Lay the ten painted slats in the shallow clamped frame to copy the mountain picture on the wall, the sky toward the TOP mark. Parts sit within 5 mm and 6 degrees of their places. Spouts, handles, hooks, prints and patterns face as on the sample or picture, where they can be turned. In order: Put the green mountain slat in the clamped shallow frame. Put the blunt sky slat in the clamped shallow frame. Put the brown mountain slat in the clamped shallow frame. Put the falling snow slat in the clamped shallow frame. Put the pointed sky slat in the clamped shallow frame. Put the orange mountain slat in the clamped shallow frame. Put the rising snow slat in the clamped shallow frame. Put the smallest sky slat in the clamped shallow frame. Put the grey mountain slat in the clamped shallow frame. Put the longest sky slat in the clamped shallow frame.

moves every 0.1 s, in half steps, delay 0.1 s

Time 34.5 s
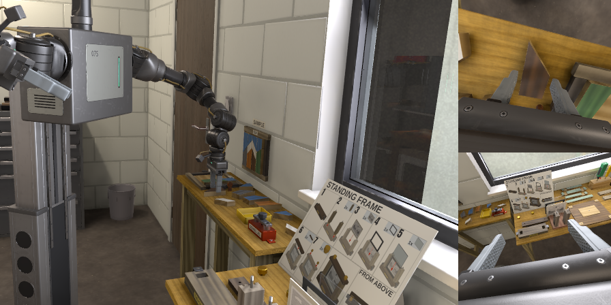C512 R421521459584550521527493404110e303495471 L494635685500600500465500594057e470532729

L500500500
hold
L500500500500500500480
L500500500
hold
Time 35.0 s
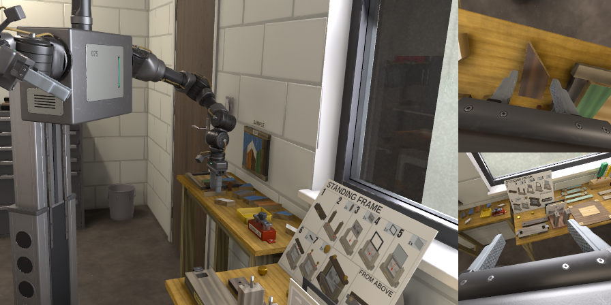C512 R421521459584550521527493404110e303495471 L494635685500600500465500594057e470532730

hold
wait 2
L500498500
L500492500500500500490
L500484500
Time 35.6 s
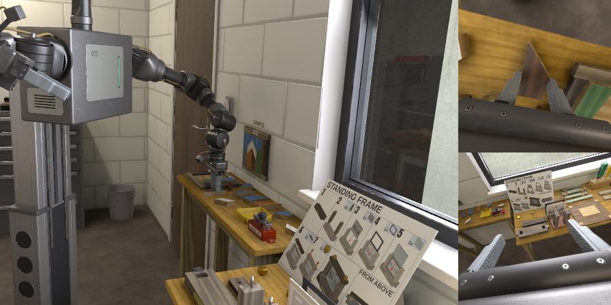C512 R421521459584550521527493404110e303495471 L494635685500600500465500594044e470532730

L500472500
L500464500500508500500
L500470500500542500500
L500486500500578502500
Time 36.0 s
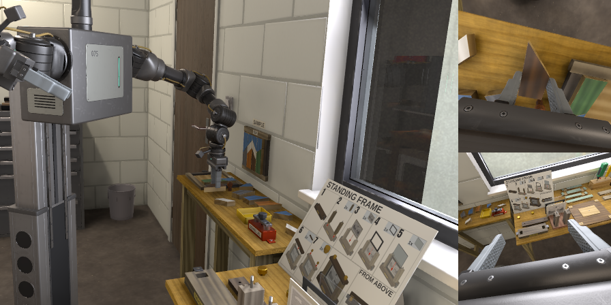C512 R421521459584550521527493404110e303495471 L494629685501600500473500596044e469529731

L500498500500602502500
L500502500500608500500e506490498
L500500500500608500500
L500498500500608500500
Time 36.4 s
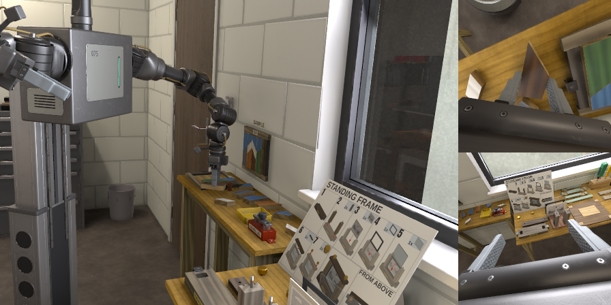C512 R421521459584550521527493404110e303495471 L494629685500600500533500594044e470528731

L500500500500606500500
L500500500500608500500
L500500502500608500500
L500500500500610500500e506490498
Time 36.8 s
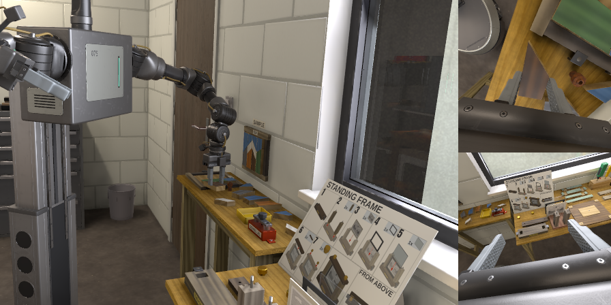C512 R421521459584550521527493404110e303495471 L494629685500600500591500541044e471527731

L500500500500608500500
L500500498500610500500
L498500500500608500500
L498498504500604500500
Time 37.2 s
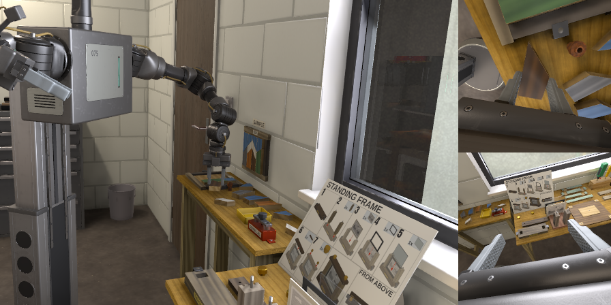C512 R421521459584550521527493404110e303495471 L494629684500600500595500469044e472526730

L495488522500576500500
L490480545500548500500
L482482573500538500500
L477492591498540500500
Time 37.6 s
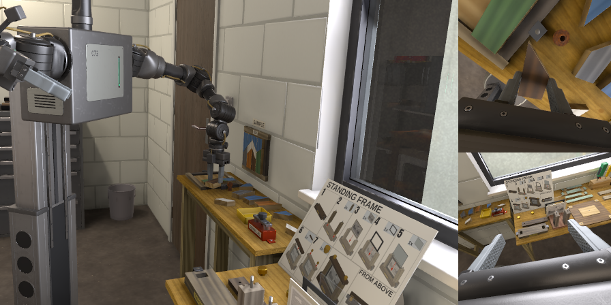C512 R421521459584550521527494404110e303495471 L493627690500600500577500436044e469524733

L473498602498542500500
L475500601500542500500
L475500603500544500500
L477500595500542500500
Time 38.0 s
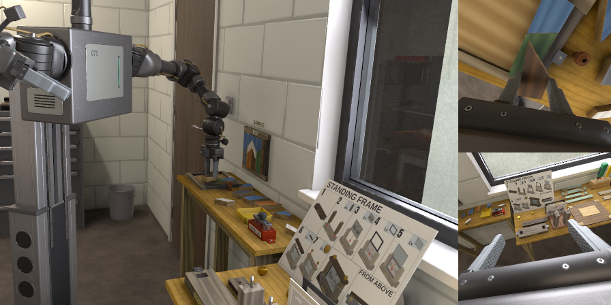C512 R421521459584550521527493404110e303495471 L488626709500600499556500417044e457519743

L480502579500534500500
L485504559502526500500
L494504530
L499502512
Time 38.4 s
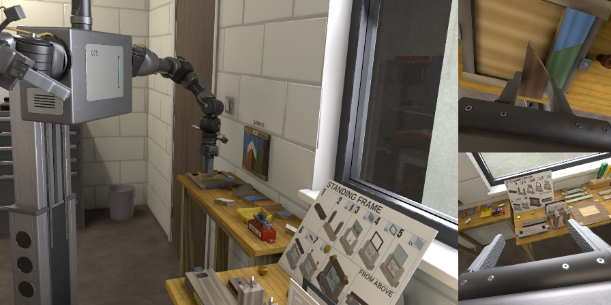C512 R421521459584550521527493404110e303495471 L485627724499600500537500407044e448515748

hold
hold
hold
L500504500
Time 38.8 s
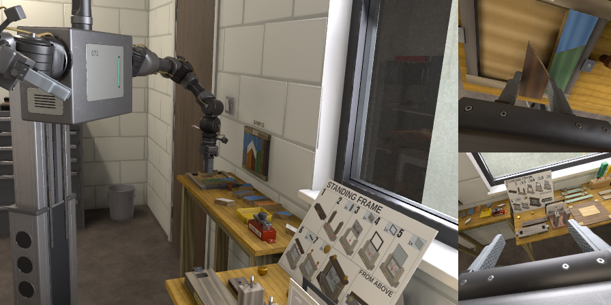C512 R421521459584550521527493404110e303495471 L485627724499600500536501407044e448515748

L500510502
L502514502498502500500
L502514500
L500510498500500500500
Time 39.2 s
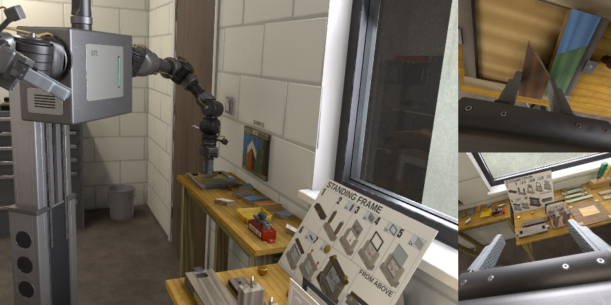C512 R421521459584550521527493404110e303495471 L485629724499600499535500407044e449516748

L498510494
L498514494
L498518498
L498516500
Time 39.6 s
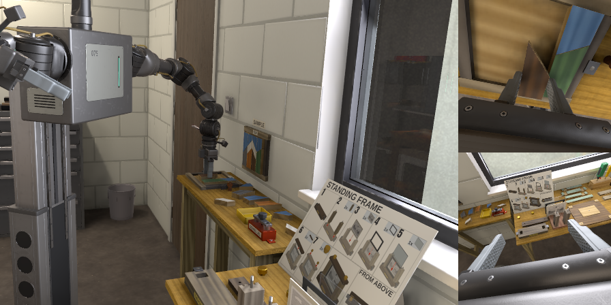C512 R421521459584550521527493404110e303495471 L485631724499600500536500407044e450517747

hold
hold
L500500500
hold
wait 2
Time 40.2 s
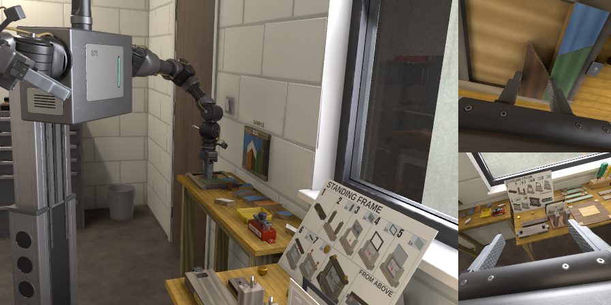C512 R421521459584550521527493404110e303495471 L485633723499600500536500407044e451518747

L500500500500500500510
L500500500500500500509
hold
hold
L500492500
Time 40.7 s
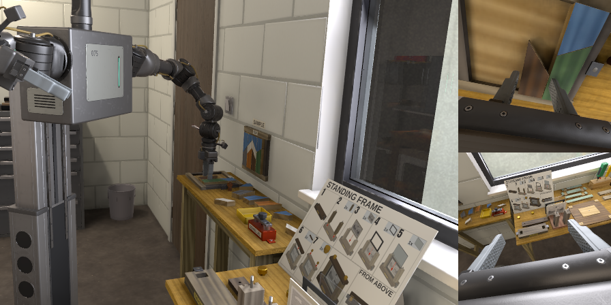C512 R421521459584550521527493404110e303495471 L485633723499600500536500407053e451518747

L498480500
L505470488500504498500
L518466465502510494500
L535470438503518490500
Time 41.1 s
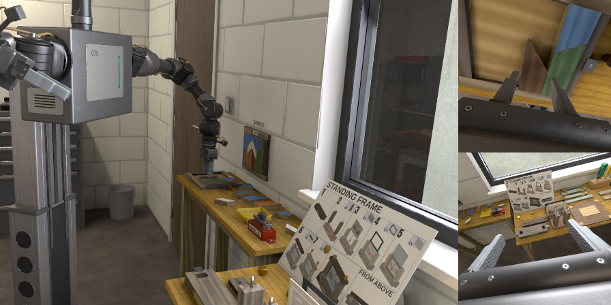C512 R421521459584550521527493404110e303495471 L485629722500600500534500406053e449516747

L547484411505526486500e547506476
L557496395505530484500e562514465
L560500391503532482500
L560500389501532482500
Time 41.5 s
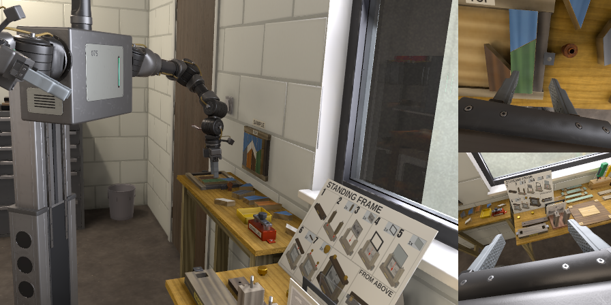C512 R421521459584550521527493404110e303495472 L494626705510599502518500402053e457517743

L558500389501532480500
L558500389501532480500
L558500389499532480500
L560500389499532480500
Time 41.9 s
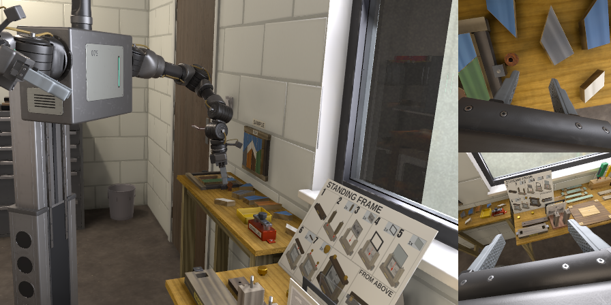C512 R421521459584550521527493404110e303495471 L507626681524597498494500400053e471524731

L560500391497530482500
L558500391497530482500
L558498391495532482500e543518442
L558498391495532480500e541516442
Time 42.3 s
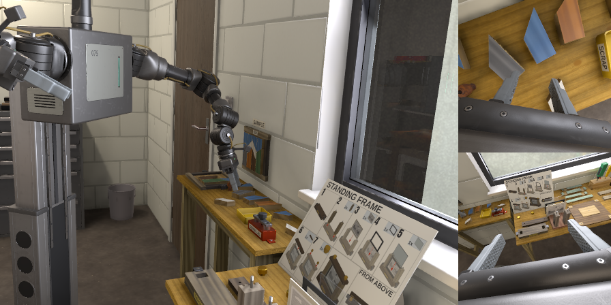C512 R421521459584550521527493404110e303495471 L517626662534594492476500403053e478528722

L558498391493532480500
L556500391491532482500
L558498393491532482500
L558500393491532482500
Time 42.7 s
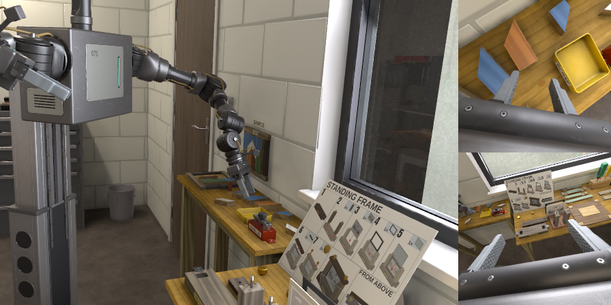C512 R421521459584550521527493404110e303495471 L530626638542588477453500412053e487533708

L558500393489530483500
L558498389487532485500
L558498391487532485500e524516429
L558498391487532485500
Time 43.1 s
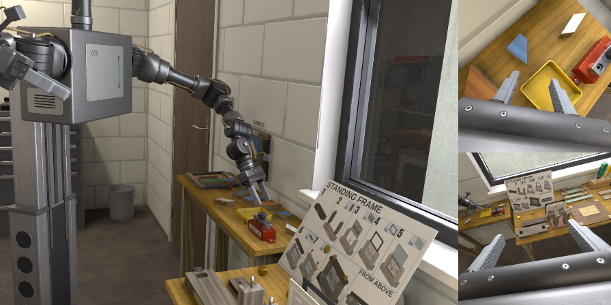C512 R421521459584550521527493404110e303495471 L540626619544582464437500422053e491536698

L558500391487532487500
L558498393485532487500
L558498393483532487500
L553502403485528489500
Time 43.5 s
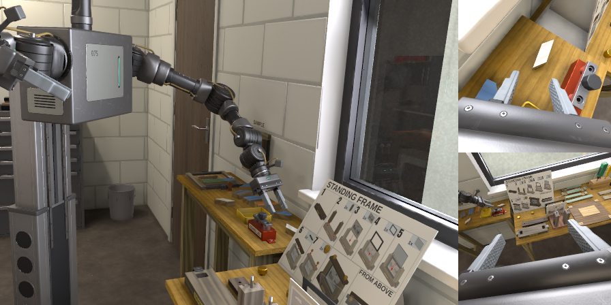C512 R421521459584550521527493404110e303495471 L551626598542574448422500437053e494540682

L540508426490522493500
L526512455494512496500
L511508481496506498500
hold
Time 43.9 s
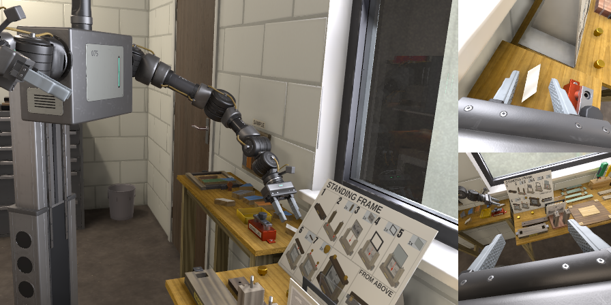C512 R421521459584550521527494404110e303495471 L558628585538569438414500448053e495544666

L500498504
hold
hold
hold
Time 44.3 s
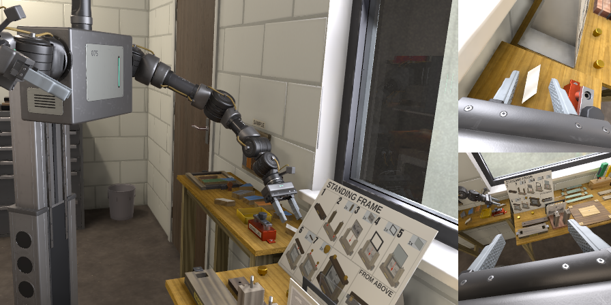C512 R421521459584550521527493404110e303495471 L558628585537568437414500449053e494545665

L506516492500498500483
L509530485
L507534486500500500500
L506524494
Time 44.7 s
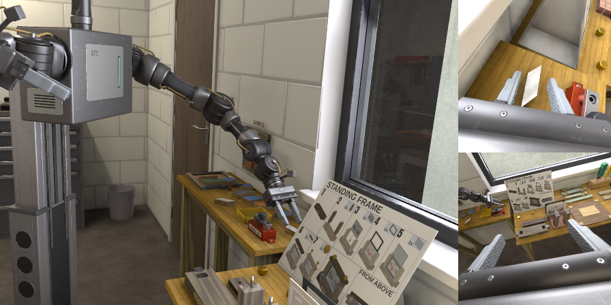C512 R421521459584550521527493404110e303495471 L559632583538568437414500448036e493548659

L502512500
hold
hold
hold
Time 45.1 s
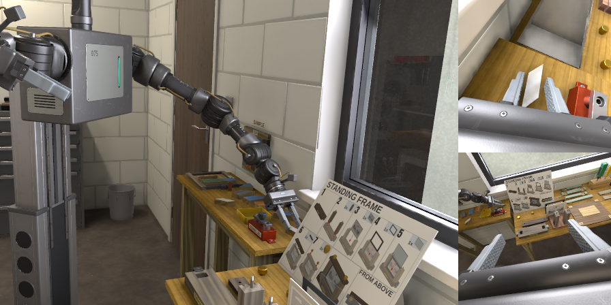C512 R421521459584550521527493404110e303495471 L560633583538568437414500448036e492549658

hold
L500500500500500500480
hold
hold
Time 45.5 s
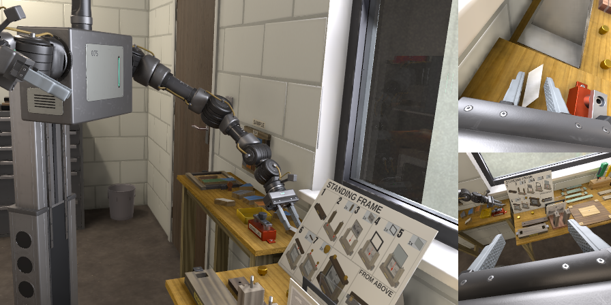C512 R421521459584550521527494404110e303495471 L560633583538568437414500448028e492549658

hold
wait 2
L500496500500500500490
L500490500
L500478500
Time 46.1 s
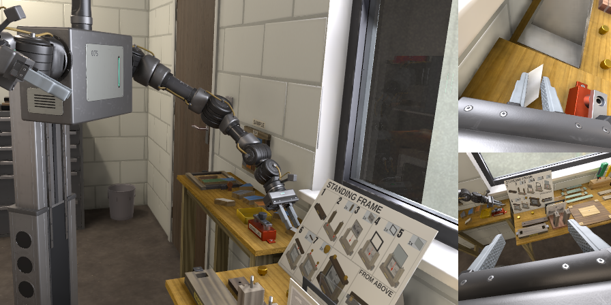C512 R421521459584550521527493404110e303495471 L560633583538568437414500448023e492549658

L500466502
L497454512500496500500
L488446531500488500500
L475450557500476500500
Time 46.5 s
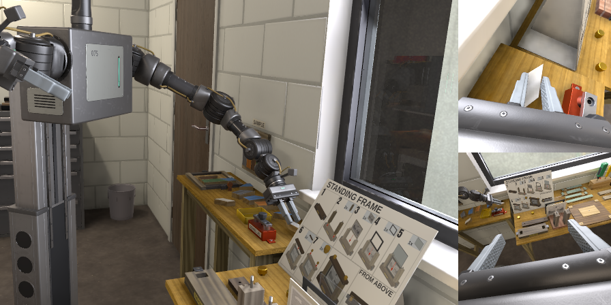C512 R421521459584550521527494404110e303495471 L559628583538568438415500448023e494545663

L464462582500466500500
L459480598500460500500
L457490602498458500500
L457498600498456500500e472500586
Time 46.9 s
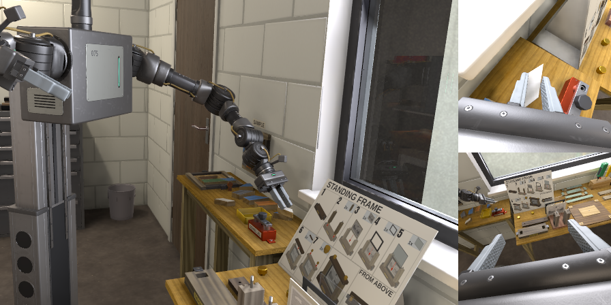C512 R421521459584550521527494404110e303495471 L554620597550568447427501431023e494540683

L457500600500456500500
L457502600500456500500
L457502600500458500500
L457502602500458500500
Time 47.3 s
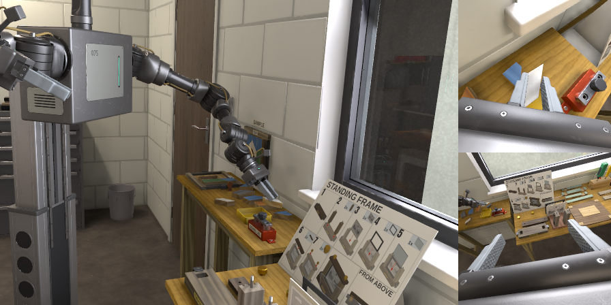C512 R421521459584550521527494404110e303495471 L544620619565568466453500412023e487541702

L457500602500456500500
L457502600500456500500
L459500600500456500500
L459500600502458500500
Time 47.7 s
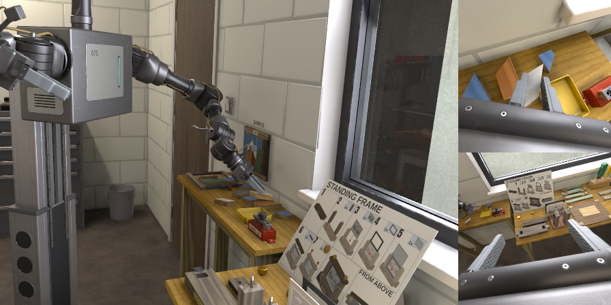C512 R421521459584550521527493404110e303495471 L537620637571568483477499403023e481542711

L459500600502458500500
L457502602500458500500
L457502602500456500500
L457502602500456500500
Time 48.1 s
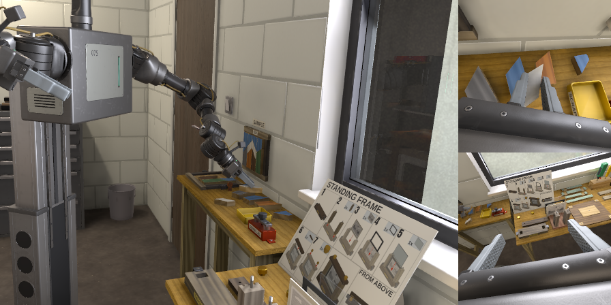C512 R421521459584550521527494404110e303495471 L529620656573568504506500400023e474542719

L459500598500456500500
L459500598500458500500
L459500598500458500500
L459500600502458500500
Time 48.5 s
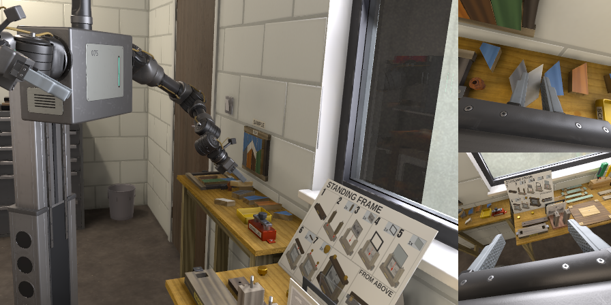C512 R421521459584550521527494404110e303495471 L520620678568568527537500407023e458551730

L459500600502458500500
L459498602502456500500e399554515
L459498602500456498500e406544511
L457498604500456500500e412536511
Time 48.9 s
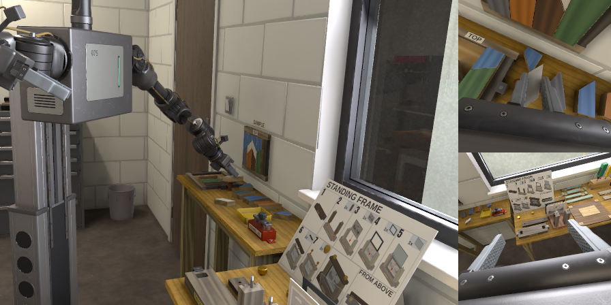C512 R421521459584550521527493404110e303495471 L513620695559569543558500419023e442559733

L457498602502456500500e422526506
L457502602502456500500e430526500
L459504602502456498500e444520497
L463514590500460498500e458512498
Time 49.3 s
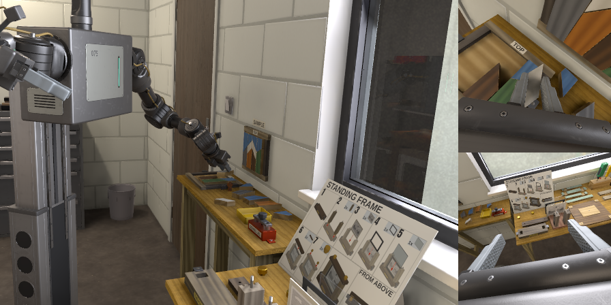C512 R421521459584550521527493404110e303495471 L505620715544568558579500439023e426565734

L470528572500468500500
L482530545500480500500
L493518522500490500500
hold
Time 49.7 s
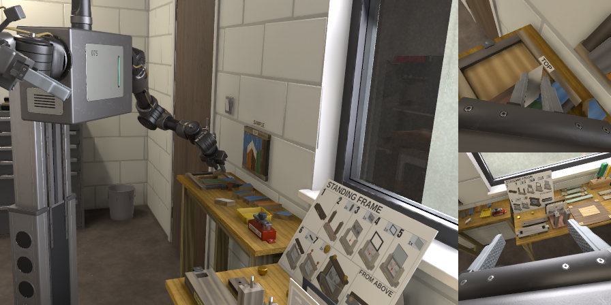C512 R421521459584550521527493404110e303495471 L499624730531568566591500458023e420567734

hold
hold
L502504500
L504510502
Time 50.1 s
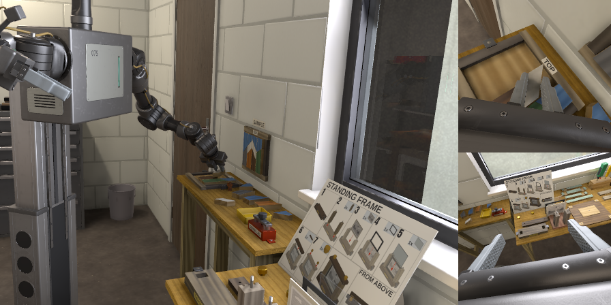C512 R421521459584550521527493404110e303495471 L499625731530568567591500459023e420567734

L504514502
L502514500
L496510494
L489510491
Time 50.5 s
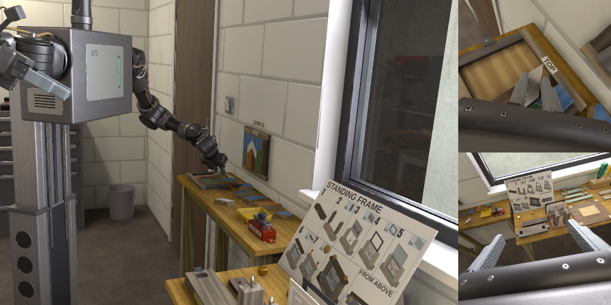C512 R421521459584550521527493404110e303495471 L499628731530568567591500459023e421566735

L491516490
L496522496
L500516500
hold
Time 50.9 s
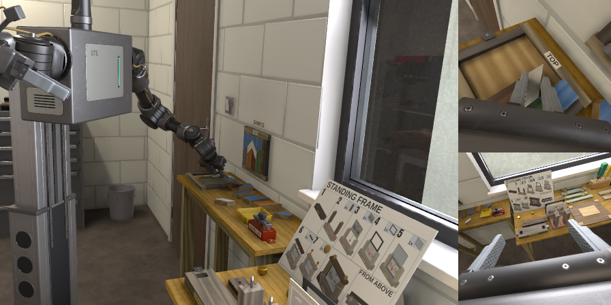C512 R421521459584550521527493404110e303495471 L498630730530568567591500459023e423566735

L500502500
hold
hold
L500500500500500500534
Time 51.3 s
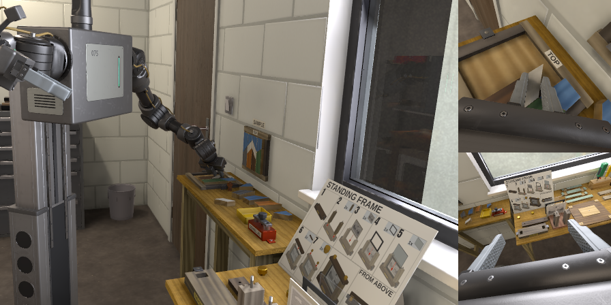C512 R421521459584550521527493404110e303495471 L498631730530568567591500459023e423565735

hold
hold
hold
hold
